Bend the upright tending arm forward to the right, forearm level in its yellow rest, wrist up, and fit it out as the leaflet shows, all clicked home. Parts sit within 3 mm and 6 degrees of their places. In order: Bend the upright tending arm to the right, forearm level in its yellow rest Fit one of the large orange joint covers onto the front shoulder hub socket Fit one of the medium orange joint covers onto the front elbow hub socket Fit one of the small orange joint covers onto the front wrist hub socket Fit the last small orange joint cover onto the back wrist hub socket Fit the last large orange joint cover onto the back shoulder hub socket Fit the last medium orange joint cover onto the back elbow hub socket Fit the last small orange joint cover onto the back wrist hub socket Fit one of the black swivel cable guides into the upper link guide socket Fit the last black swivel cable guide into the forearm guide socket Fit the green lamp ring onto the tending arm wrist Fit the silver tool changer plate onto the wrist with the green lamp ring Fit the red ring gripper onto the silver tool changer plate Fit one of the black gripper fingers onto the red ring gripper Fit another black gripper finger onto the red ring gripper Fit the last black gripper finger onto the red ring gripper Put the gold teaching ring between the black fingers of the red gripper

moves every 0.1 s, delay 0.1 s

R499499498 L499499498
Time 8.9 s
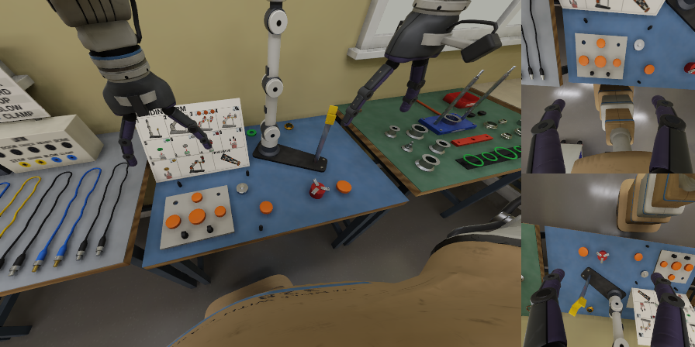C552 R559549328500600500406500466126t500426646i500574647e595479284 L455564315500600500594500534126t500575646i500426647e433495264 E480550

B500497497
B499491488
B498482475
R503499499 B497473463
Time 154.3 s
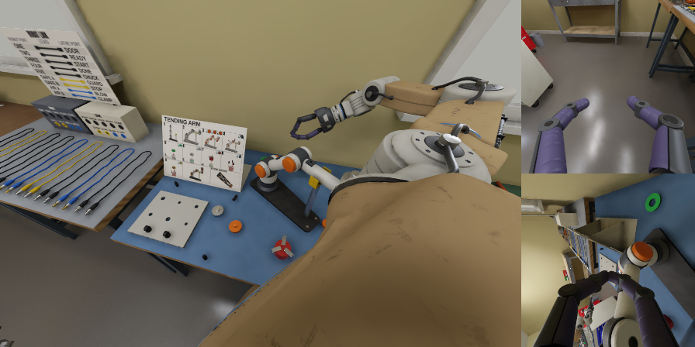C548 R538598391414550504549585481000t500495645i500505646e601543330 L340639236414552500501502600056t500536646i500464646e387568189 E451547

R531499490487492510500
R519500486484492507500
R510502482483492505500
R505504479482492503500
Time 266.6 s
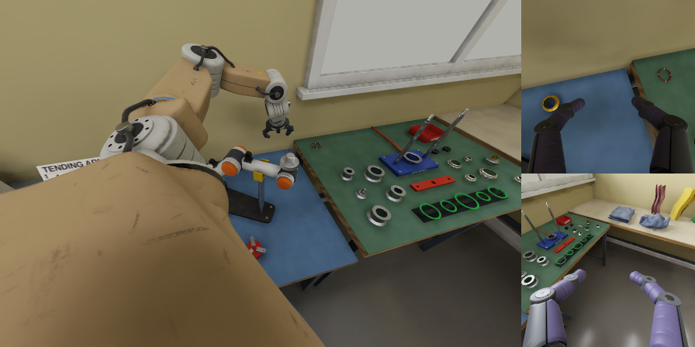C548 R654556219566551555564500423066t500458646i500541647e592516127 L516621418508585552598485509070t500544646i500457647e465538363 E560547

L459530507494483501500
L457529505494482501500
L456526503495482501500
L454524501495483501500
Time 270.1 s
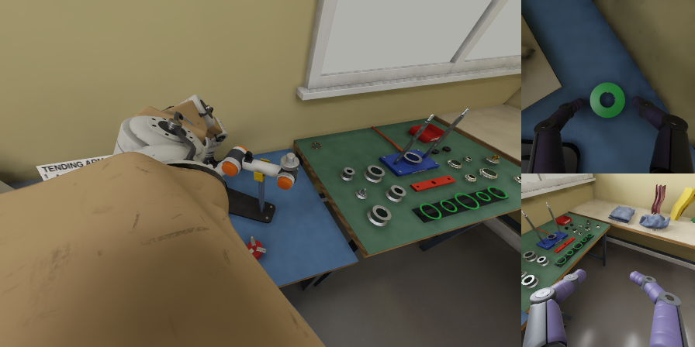C548 R655556219566551555564500423066t500458646i500541647e593516127 L423667406459591510526501597070t500544646i500457647e455565358 E560547

hold
hold
hold
L499500499t500495500i500505500
L498500499501500499500
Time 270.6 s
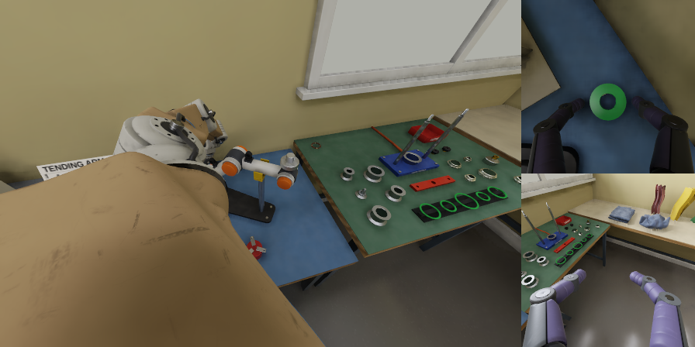C548 R655556219566551555564500423066t500458646i500541647e593516128 L423667406459591511526500597070t500544646i500457646e455565358 E560547

hold
Lt500495500i500505500
Lt500495500i500505500
Lt500495500i500501500
Lt500495500
Lt500495500
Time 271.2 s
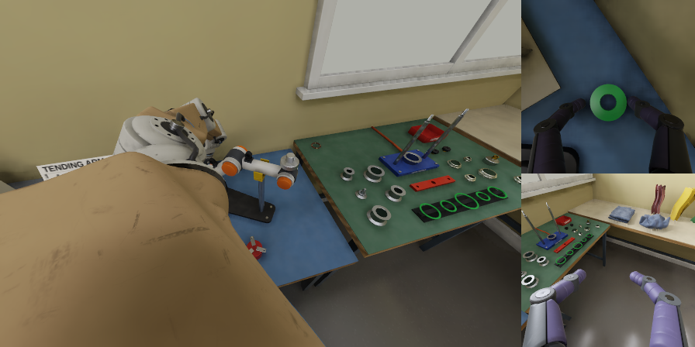C548 R655556219566551555564500423066t500458646i500541647e593516128 L423667406459591511526500597062t500536646i500458646e454565358 E560547

Lt500495500
Lt500495500
Lt500495500
Lt500495500i500501501
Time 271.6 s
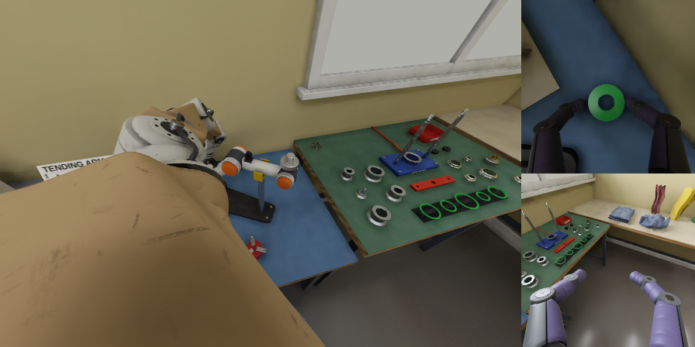C548 R655556219566551555564500423066t500458646i500541647e593516128 L423667406460591511526499597059t500533646i500457646e454565358 E560547

Lt500495500
Lt500494500
Lt500494500
Lt500494499
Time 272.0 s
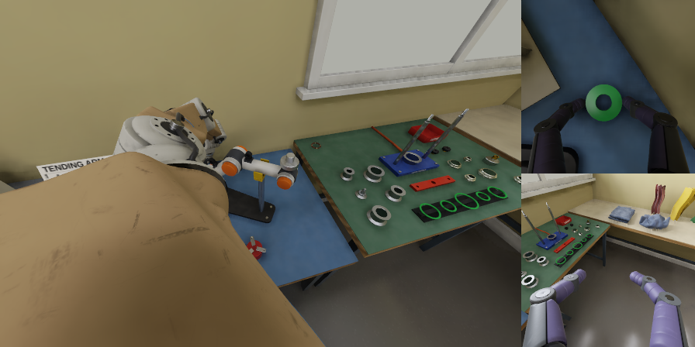C548 R655556219566551555564500423066t500458646i500541647e592516128 L423667406460591511526499597054t500528647i500457647e454565358 E560547

Lt500494499
Lt500498499i500502500
Lt500496499i500507500
Lt500493498i500512499
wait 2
L500495499
L500490499
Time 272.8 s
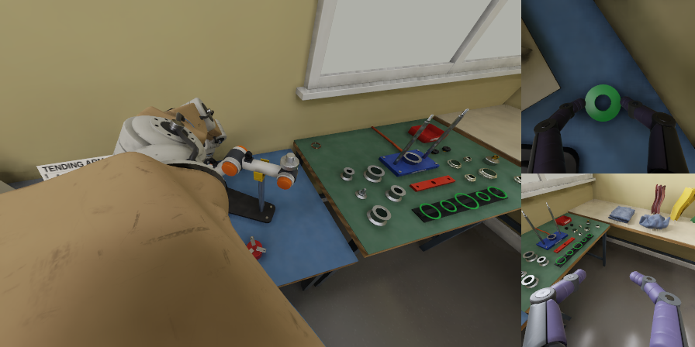C548 R655556219566551555564500423066t500458646i500541647e593516128 L423667406460591511526500597051t500526646i500458646e453564358 E560547

L499486499
L500484498
L502481498500501499500
L506479499500503498500
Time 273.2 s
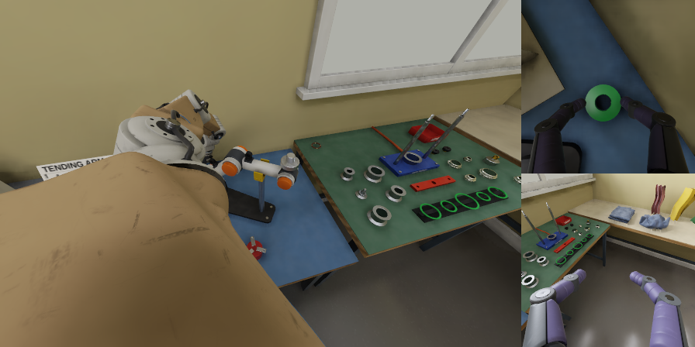C548 R655556219566551555564500423066t500458646i500541647e593516127 L423662406460591512526499597051t500526646i500459646e449557359 E560547

L515479501501506497500
L524481503501509495500
L535485506500513494500
L544489508500517494500
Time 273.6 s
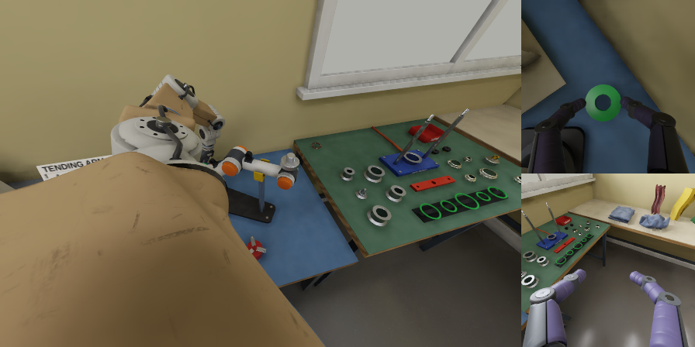C548 R655556219566551555564500423066t500458646i500541647e593516128 L432654407467593516536496593051t500526646i500459646e443550358 E560547

L549491508500518494500
L551491508501519495500
L550491507501519496500
L549490505502519497500
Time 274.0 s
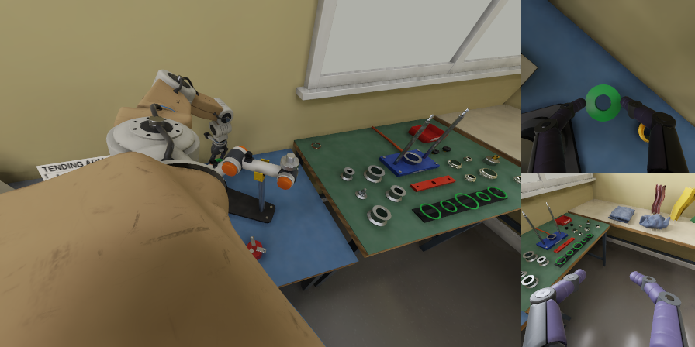C548 R655556219566551555564500423066t500458646i500541647e593516127 L453650412479595525560492580051t500526646i500459646e446549359 E560547

L549488504502519497500
L549486503503519497500
L549484501503519498500e513494504
L549482500504519499500
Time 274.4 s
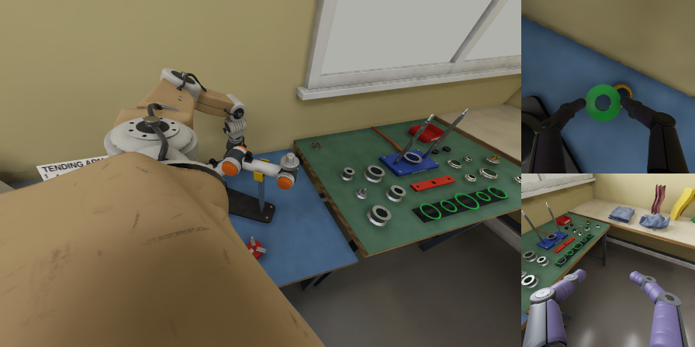C548 R655556219566551555564500423066t500458646i500541647e593516127 L475646414491594532580488559051t500526646i500459646e450547361 E560547

L546481499504519499500
L546479497504519499500
L545477496505519499500
L544476494506518499500
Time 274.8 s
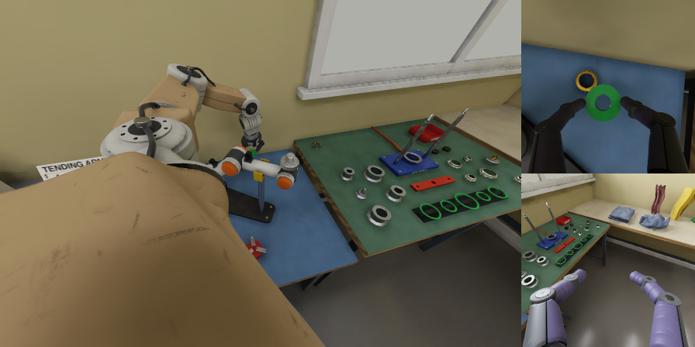C548 R654556219566551555564500423066t500458646i500541647e592516127 L496637414502592539593484533051t500526646i500459646e454545362 E560547

L542474492506518500500
L542473491506519500500
L541471490507518499500
L539470488508518499500
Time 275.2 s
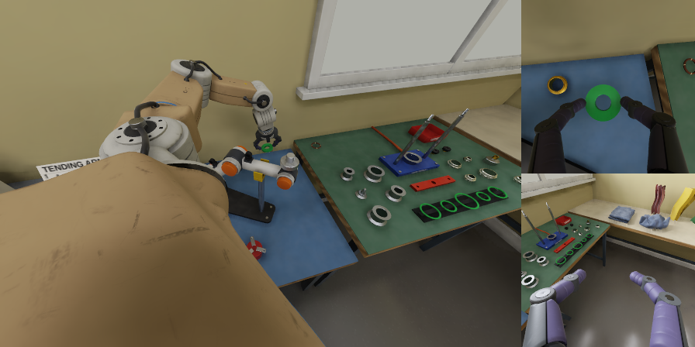C548 R654556219566551555564500423066t500458646i500541647e592516127 L514627411514588545598482505051t500526646i500459646e458542362 E560547

L538469486509518499500
L536468485509517499500
L535467483509517498500
L533468482510516498500
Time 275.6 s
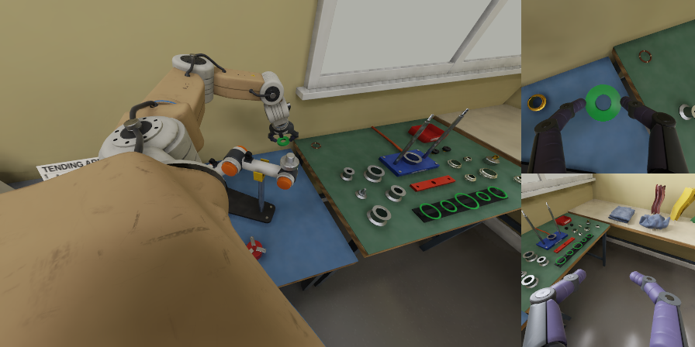C548 R654556219566551555564500423066t500458646i500541647e592516127 L531613406527582551596482477051t500526646i500459646e460539363 E560547

L531468480511516498500e507489500
L529468479512515498500e508491501
L527468478513515498500e507494501
L526469477513514498500e508495500
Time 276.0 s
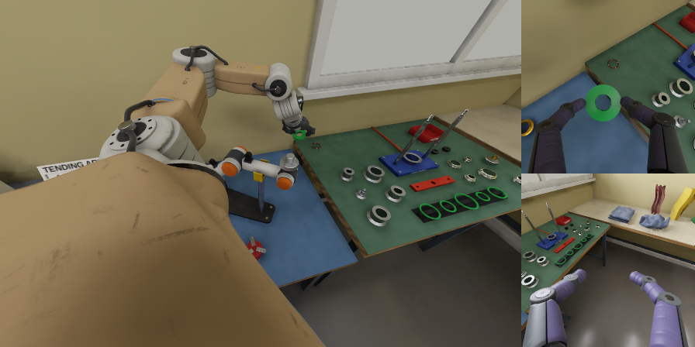C548 R654556219566551555564500423066t500458646i500541647e592516127 L545600397542572556587486453051t500526646i500459646e462536363 E560547

L524470476514513497500e508495500
L521472476514513497500e508494501
L518475477514512498500e508495500
L515478478513510498500
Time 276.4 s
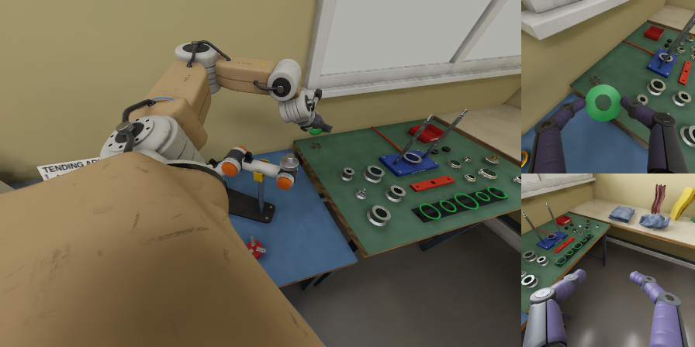C548 R654556219566551555564500423066t500458646i500541647e592516127 L555588388555558560576495435051t500526646i500459646e465533363 E560547

L509486486508505498500
L503494495503502499500
hold
hold
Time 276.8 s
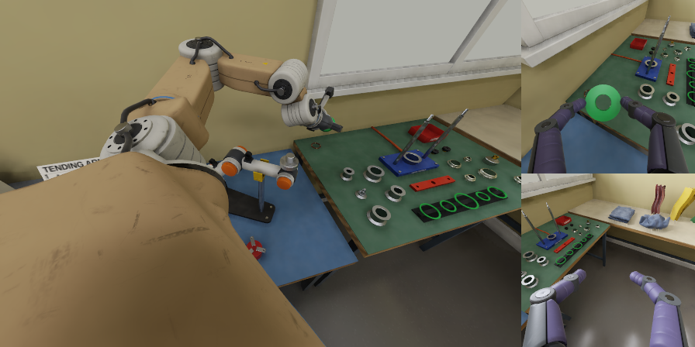C548 R654556219566551555564500423066t500458646i500541647e592516128 L559583383560551561571501429051t500526646i500459646e467533363 E560547

hold
hold
L498499499
hold
L498499499
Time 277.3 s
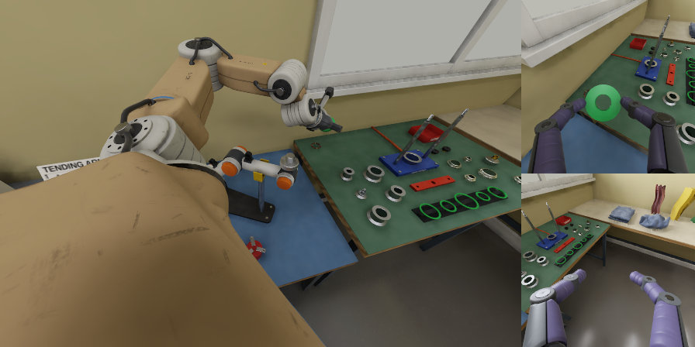C548 R654556219566551555564500423066t500458646i500541647e592516127 L559583383561551561571500429051t500526646i500459646e466533363 E560547

hold
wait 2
B500500505
B500499516
B500498528
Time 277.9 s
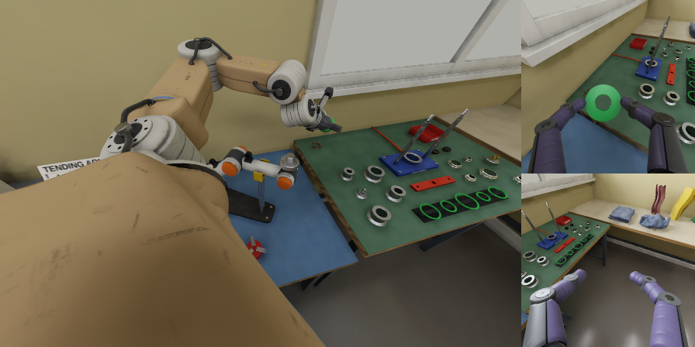C548 R654556219566551555564500423066t500458646i500541647e593516128 L559583383560551561571501429051t500526646i500459646e465533362 E560547

B500498538
B500498548
B500497559
B500496566
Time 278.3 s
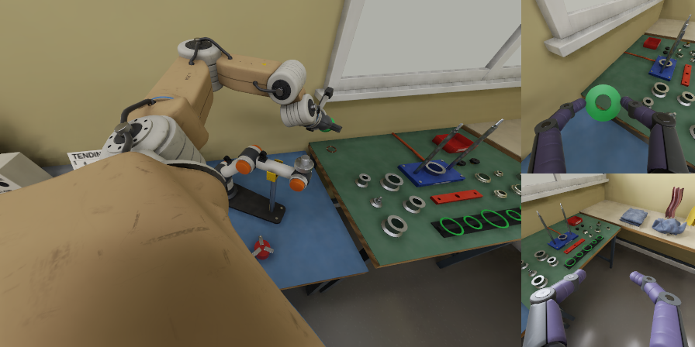C548 R654556219566551555564500423066t500458646i500541647e595516130 L559583383560551561571501429051t500526646i500459646e463533362 E560547

B500496571
B499496577
B499496577
B500496578
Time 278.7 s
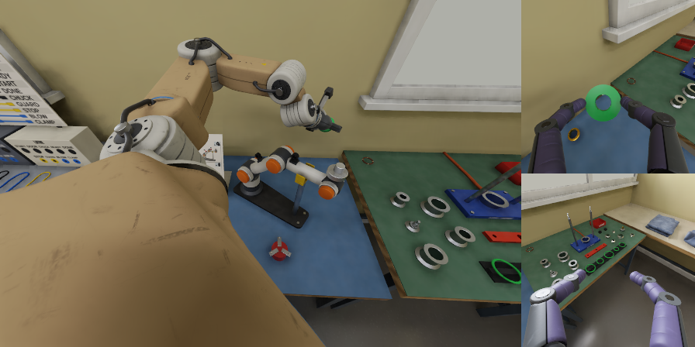C548 R654556219566551555564500423066t500458646i500541647e595516130 L559583383560551561571500429051t500526646i500459646e462533361 E560547

B500496578
B500496573
B500496568
B500497563
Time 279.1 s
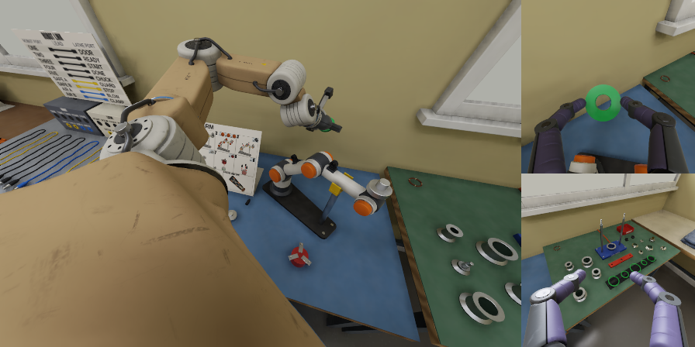C548 R654556219566551555564500423066t500458646i500541647e595516130 L559583383561551561571500429051t500526646i500459646e463533362 E560547

B500497555
B500498545
B500498535
B500499523
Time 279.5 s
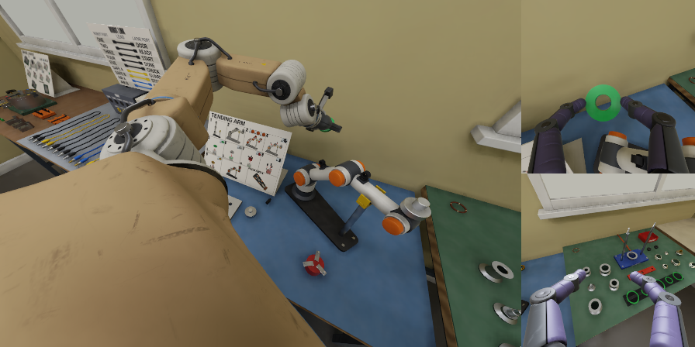C548 R654556219566551555564500423066t500458646i500541647e593516128 L559583383561551561571500429051t500526646i500459646e465533362 E560547

B500499511
hold
hold
hold
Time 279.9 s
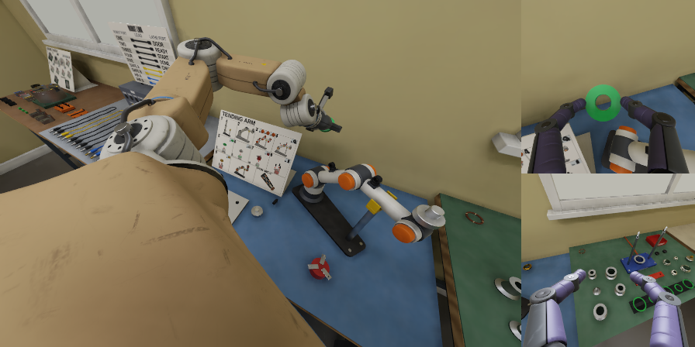C548 R654556219566551555564500423066t500458646i500541647e592516127 L559583383561551561571500429051t500526646i500459646e466533363 E560547

hold
E495500
E476500
E445500
E414500
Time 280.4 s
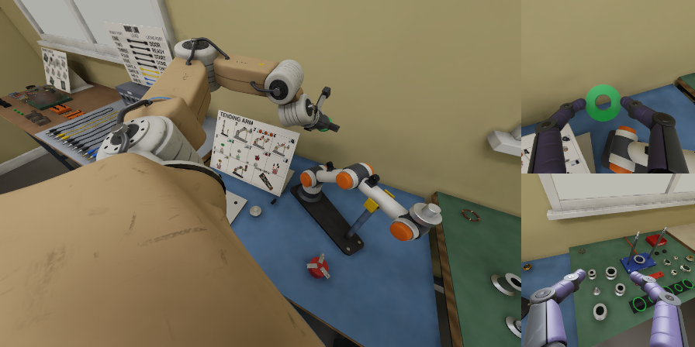C548 R655556227563551559568500427066t500458646i500541647e597516132 L550583386557551564574500433051t500526646i500459646e459533361 E557547

E394500
E391500
E408500
E442500
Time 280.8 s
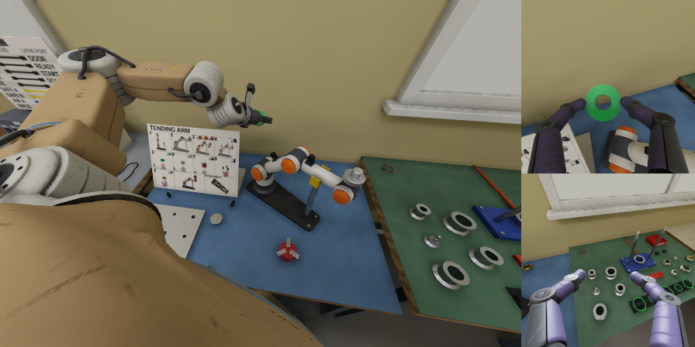C548 R641556291533551579592500462066t500458646i500541647e629516181 L481583392525551582595500470051t500526646i500459646e408533331 E532547

hold
hold
hold
hold
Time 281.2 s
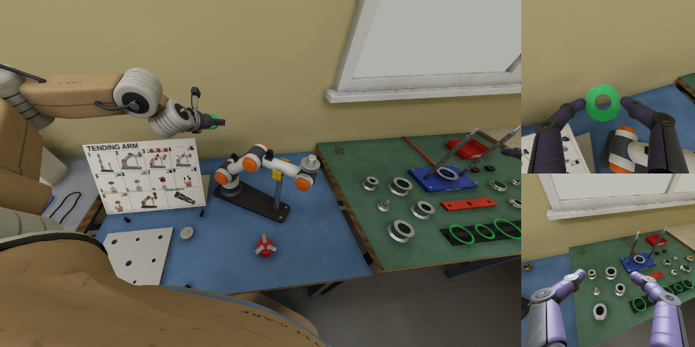C548 R631556311521551583597500476066t500458646i500541647e634516200 L457583388513551585599500484051t500526646i500459646e394533317 E524547

hold
hold
L503490493499503500500
L509483487498506500500
L522483484496511501500
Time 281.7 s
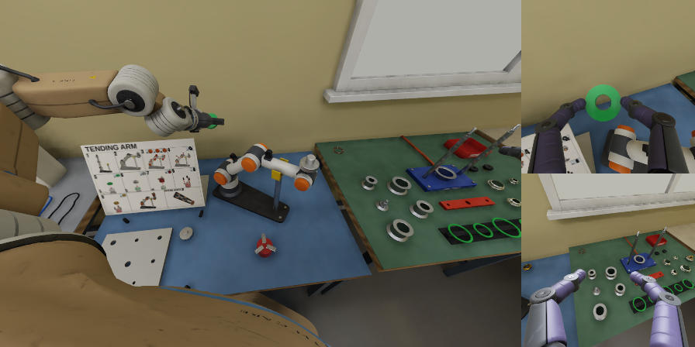C548 R631556311521551583597500476066t500458646i500541647e634516200 L459580385517552583598500480051t500526646i500459646e394532316 E524547

L535487485494515502500
L543489486493517502500
L546490486493517503500
L548490485493517504500
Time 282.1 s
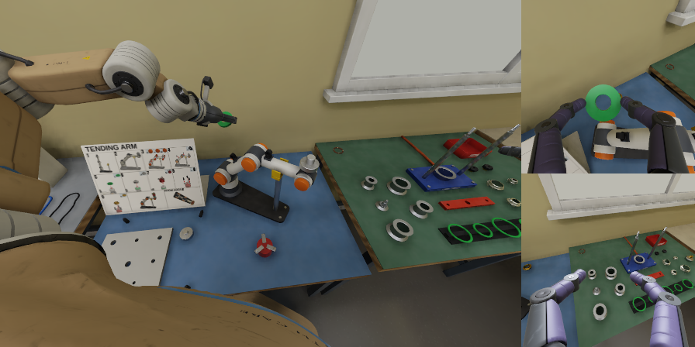C548 R631556311521551583597500476066t500458646i500541647e634516200 L477576379533561572590501457051t500526646i500459646e400527320 E524547

L548491483493516505500e531482512
L548491480494516505500
L546492477494516505500
L544493474494517505500
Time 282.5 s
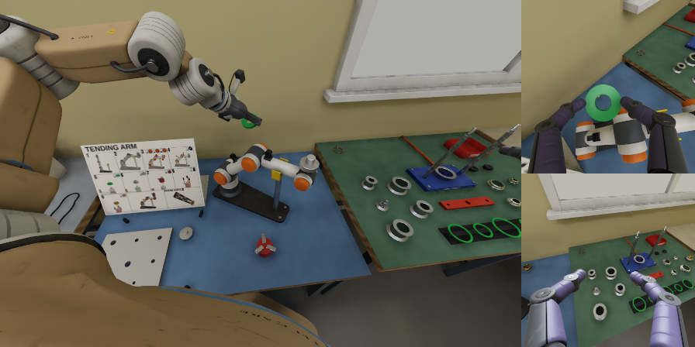C548 R631556311521551583597500476066t500458646i500541647e634516200 L498573371544570557578502437051t500526646i500459646e414520324 E524547

L543493471495517506500
L540494469495516506500
L538495468495516507500
L536496467495517507500
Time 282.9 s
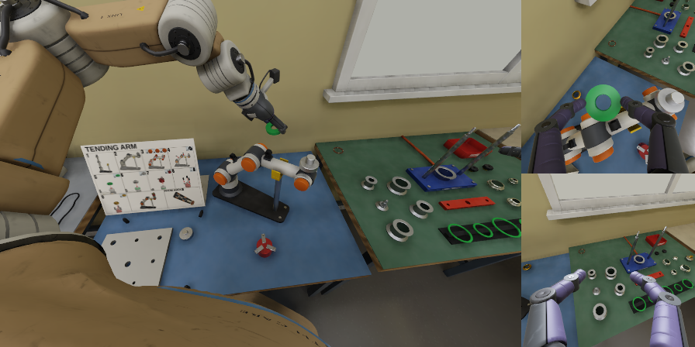C548 R631556311521551583597500476066t500458646i500541647e634516200 L516571357548578539560504420051t500526646i500459646e429515326 E524547

L534497467495517508500
L530498469494515508500
L528500470494515508500
L524501474494514508500
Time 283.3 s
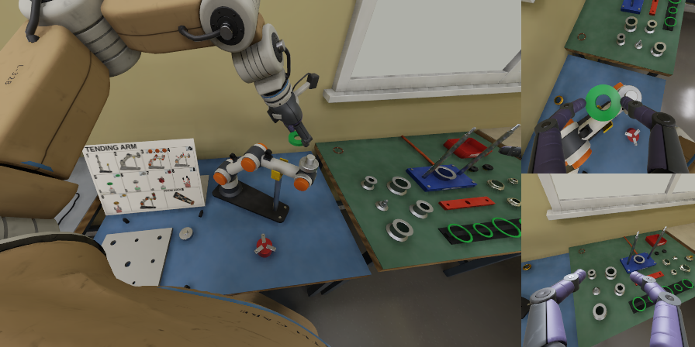C548 R631556311521551583597500476066t500458646i500541647e634516200 L530572344545587521538503408051t500526646i500459646e445511324 E524547

L518502480495511507500
L510501488497507504500
hold
hold
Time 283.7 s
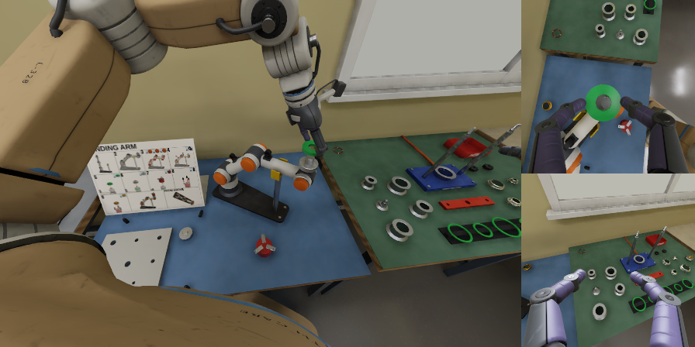C548 R630556311521551583597500476066t500458646i500541647e634516200 L536572338540591512528500404051t500526646i500459646e453510322 E524547

hold
hold
hold
L497499499
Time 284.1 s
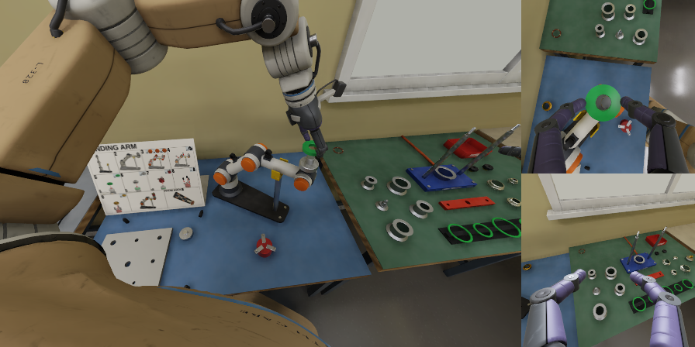C548 R631556311521551583597500476066t500458646i500541647e634516200 L536573338541591512528500404051t500526646i500459646e453510322 E524547

L496500500
hold
hold
hold
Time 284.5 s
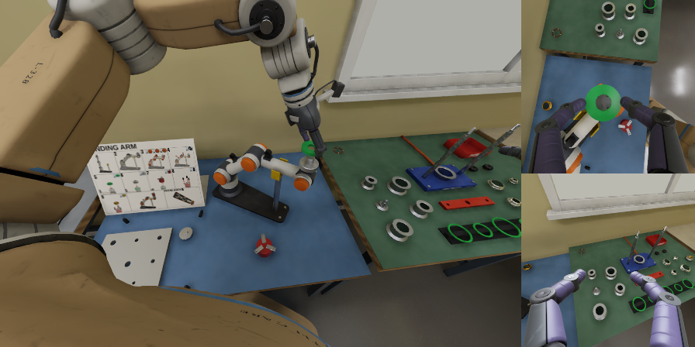C548 R630556311521551583597500476066t500458646i500541647e634516200 L535573338541591512528500404051t500526646i500459646e453510322 E524547

L499504496
L499510495499500500500
L499510496
L498507497
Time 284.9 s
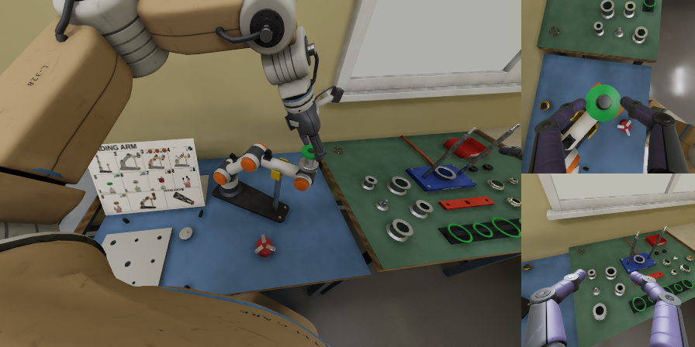C548 R630556311521551583597500476066t500458646i500541647e634516200 L535576337540591511528500404051t500526646i500459646e453512323 E524547

L498506498
L498505499
hold
hold
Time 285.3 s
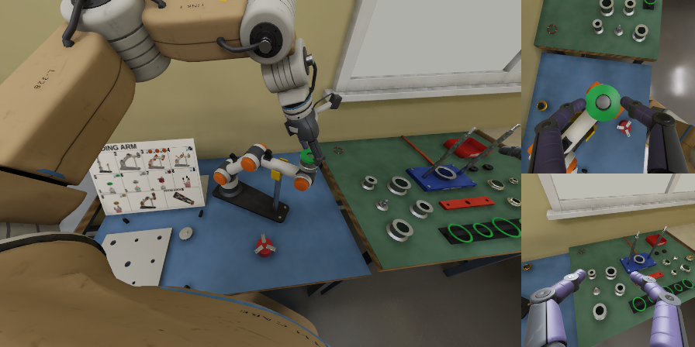C548 R630556311521551583597500476066t500458646i500541647e634516200 L535579337541591511528500404051t500526646i500459646e453513324 E524547

hold
hold
L498505499
L498510499
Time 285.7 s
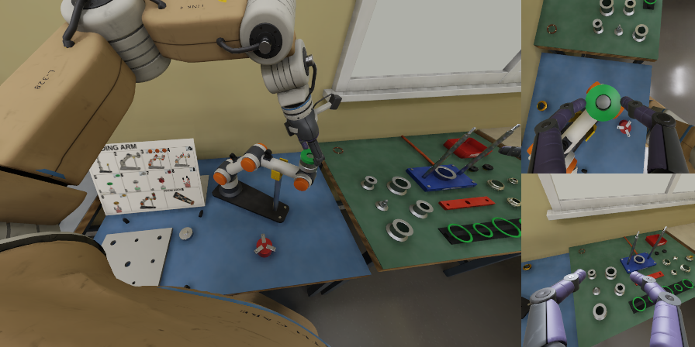C548 R630556311521551583597500476066t500458646i500541647e634516200 L535580337541591511528500404051t500526646i500459646e453514324 E524547

L498511499
L499508499
L499505499
hold
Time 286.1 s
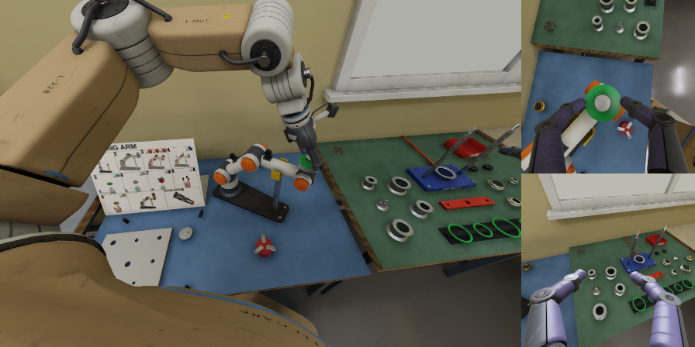C548 R630556311521551583597500476066t500458646i500541647e634516200 L535584337541591511528500404051t500526646i500459646e453516325 E524547

hold
L498501499
L498502499
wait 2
L498499500
L498497500
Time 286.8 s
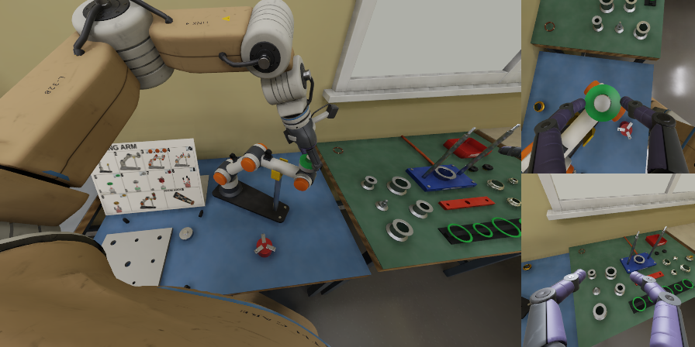C548 R631556311521551583597500476066t500458646i500541647e634516201 L535584337541591512528500404051t500526646i500458646e453516325 E524547

L498497499
hold
hold
hold
hold
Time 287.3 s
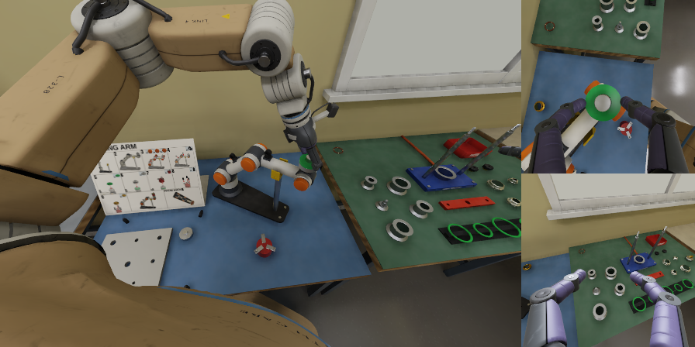C548 R630556311521551583597500476066t500458646i500541647e634516200 L535583337541591511528500404051t500526646i500459646e453516325 E524547

L498497499
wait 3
Lt500497500i500504500
Lt500501500i500499500
Lt500503500i500498500
Lt500505500i500496500
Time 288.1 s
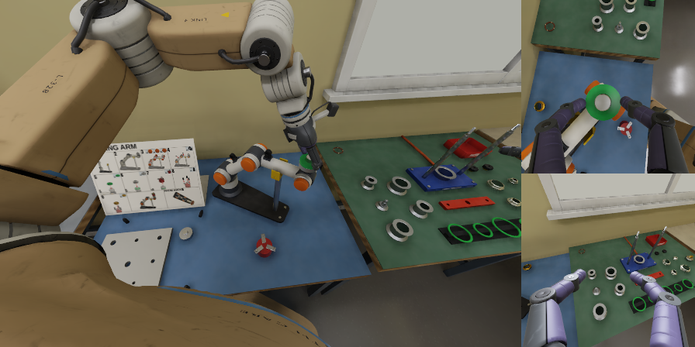C548 R630556311521551583597500476066t500458646i500541647e634516200 L535583337541591511528499404053t500527646i500458647e453516325 E524547

Lt500516500i500490500
Lt500524500i500484500
Li500489500
Li500498500
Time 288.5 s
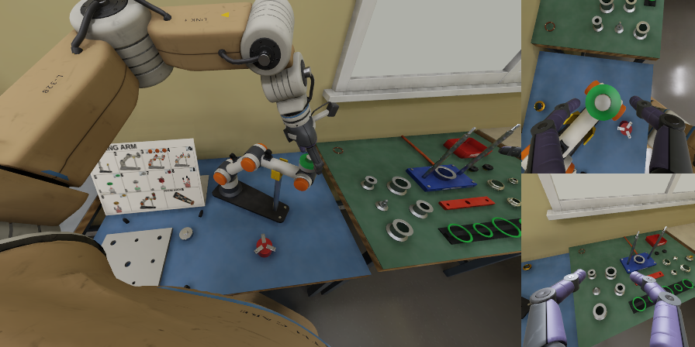C548 R630556311521551583597500476066t500458646i500541647e634516200 L535583337541591511528499404087t500549646i500445647e453516325 E524547

hold
Li500504500
hold
hold
L498496499
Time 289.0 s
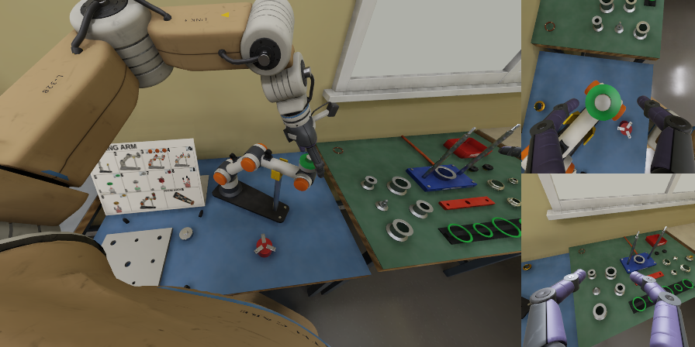C548 R630556311521551583597500476066t500458646i500541647e634516200 L535583337541591511528499404088t500552646i500448647e453516325 E524547

L497492498
L496489498
L496487499e499490496
L496486500500499500500
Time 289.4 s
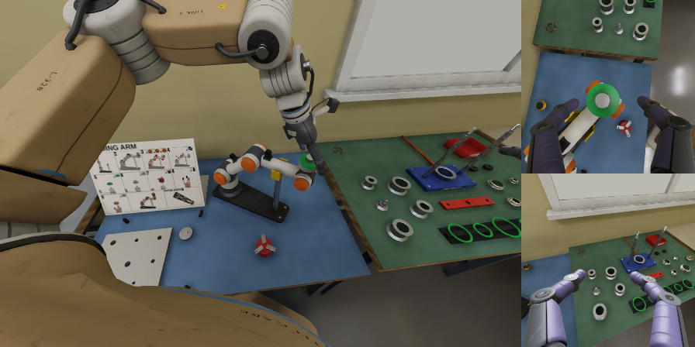C548 R630556311521551583597500476066t500458646i500541647e634516200 L534579336541591511528500404087t500552646i500448647e452513324 E524547

L496485500500498500500
L494483503500496501500
L491479506499493502500
L487480507500489503500e502481490
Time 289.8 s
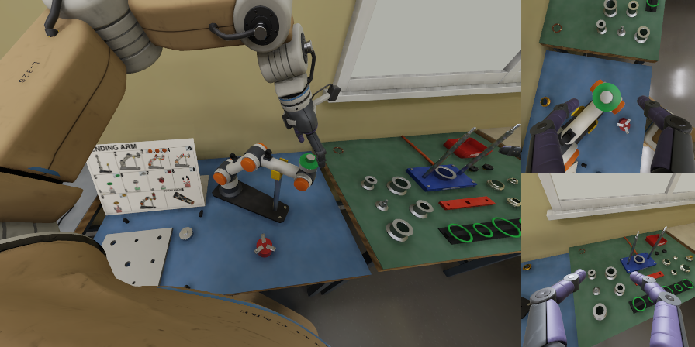C548 R631556311521551583597500476066t500458646i500541647e634516200 L532572338539591513534499406087t500552646i500448647e451508322 E524547

L481483506500484504500e499480489
L476491502501482503500e495482490
L473502497501481503500e492488493
L472511494501481502500e493491495
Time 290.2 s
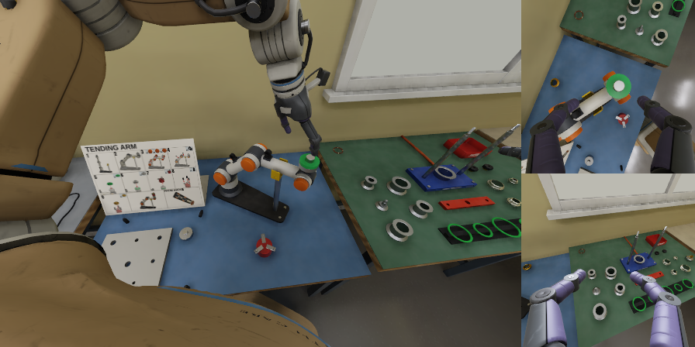C548 R630556311521551583597500476066t500458646i500541647e634516200 L523569340530593523556502417087t500552646i500448647e448500318 E524547

L472517492501480502500e495495498
L473521491501481502500e498498499
L473524491501481502500e501498498
L473525491501480502500e504500500
